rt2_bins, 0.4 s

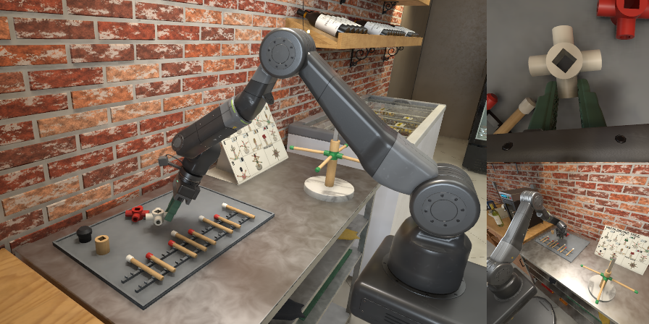R 719 132 57, 30 34 -89, 75 -66 0, 20. Base. Camera 18 759 577, 54 -76 -35, -81 -59 5

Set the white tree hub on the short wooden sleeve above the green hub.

0 128 128 135 128 128 128 254 128 128 128
